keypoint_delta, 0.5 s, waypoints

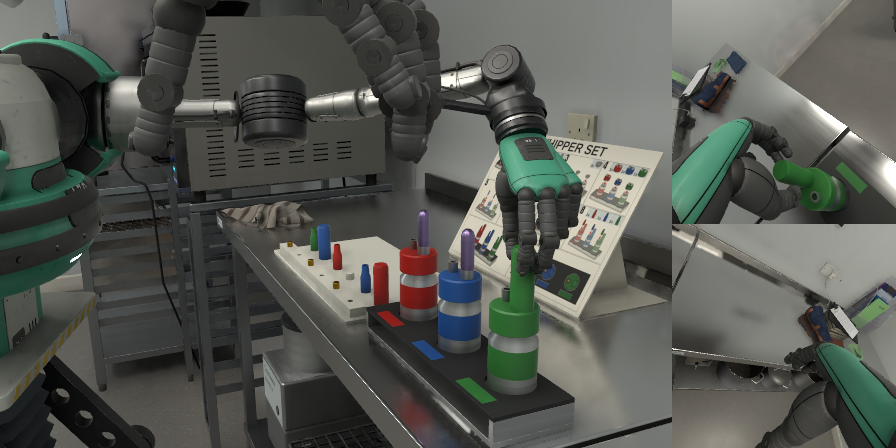R -28 28 287, -1 100 0, 99 1 -13, 96, tips 15 -12 123, 21 106 124, 4 106 125, -13 107 122, -28 104 102. L 203 221 695, -1 100 1, -11 -2 99, 34, tips 15 -22 124, 24 -72 125, 6 -71 125, -10 -41 65, -22 -40 59. Base. Camera 426, -1 25 97, 100 3 0

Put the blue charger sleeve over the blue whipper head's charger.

R500500500 L500464501499500504500500495t500500500i500500500m500499500r500501500l501501501 B500500500
